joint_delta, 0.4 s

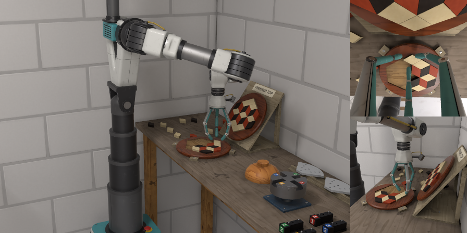R joints 74 45 -99 108 -109 74 6, 410 -127 846, 1 1 -100, -48 -88 -1, 43, tips 0 -28 200, 25 14 200, -24 14 199. Torso joints 443. Base. Camera -618 -1912 1596, 40 87 -30, 91 -42 0

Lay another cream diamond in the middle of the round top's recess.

R497398514504492540605501t500501500i500500500m500500500 B500500500
